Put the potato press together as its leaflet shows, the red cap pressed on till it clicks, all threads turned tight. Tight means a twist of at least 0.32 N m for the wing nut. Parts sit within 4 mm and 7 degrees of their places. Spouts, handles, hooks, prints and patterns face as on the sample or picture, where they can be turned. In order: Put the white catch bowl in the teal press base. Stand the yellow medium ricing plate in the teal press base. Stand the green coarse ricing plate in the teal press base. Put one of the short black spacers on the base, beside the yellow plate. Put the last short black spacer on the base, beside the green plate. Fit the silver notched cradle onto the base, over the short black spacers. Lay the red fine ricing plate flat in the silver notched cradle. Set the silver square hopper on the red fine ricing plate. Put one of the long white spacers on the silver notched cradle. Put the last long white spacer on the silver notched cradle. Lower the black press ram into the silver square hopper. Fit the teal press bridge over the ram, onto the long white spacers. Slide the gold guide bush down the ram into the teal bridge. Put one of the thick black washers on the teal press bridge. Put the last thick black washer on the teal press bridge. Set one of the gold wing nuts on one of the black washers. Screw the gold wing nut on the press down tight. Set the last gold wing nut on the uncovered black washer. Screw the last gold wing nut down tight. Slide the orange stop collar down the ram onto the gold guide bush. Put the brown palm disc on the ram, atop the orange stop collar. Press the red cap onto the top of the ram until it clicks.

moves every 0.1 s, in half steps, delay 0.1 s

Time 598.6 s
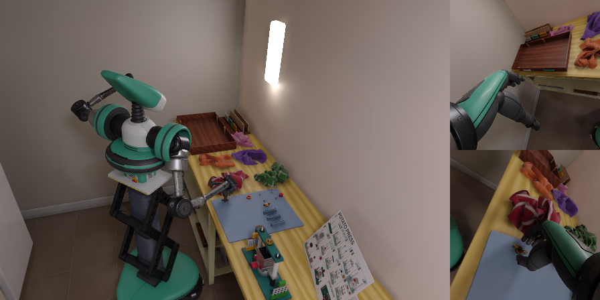C532 R517800605499600500494500600032t515524624i521571625m504570625r487571621l472573609e462748522 L386701710500600500451500413096t515512623i521394624m504394625r487393622l472396602e304692661

R500516500
hold
hold
Rt500501500i500499500m500497500r500498500l500497500
Rt500503500i500496500m500495500r500495500l500495500
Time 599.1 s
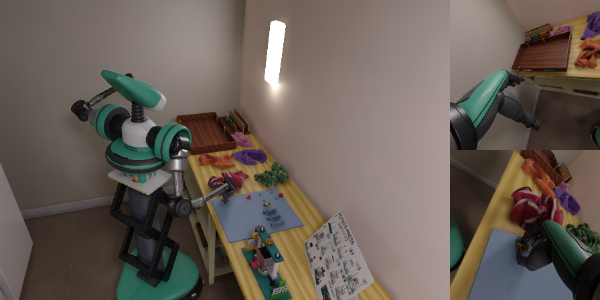C532 R517803605499600500494500600031t515524624i521570625m504570625r487571621l472572609e462748523 L386701710500600500451500413096t515512623i521394624m504394625r487393622l472396602e304692661

Rl500495500
Rt500503500i500496500m500495500r500495500l500495500
Rt500503500i500496500m500495500r500496500l500495500
Ri500496500m500495500r500496500l501495500
